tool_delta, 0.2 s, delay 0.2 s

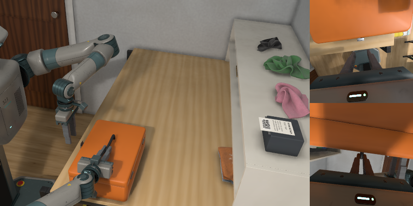R -146 916 950, 18 22 96, -98 0 19, 12. L -319 933 1035, 2 100 0, -18 0 -98, 46. Base. Camera 1068, 4 57 82, 100 -6 0

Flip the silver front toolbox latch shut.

R500501498500500500496 L481498488500500500500 B500500500
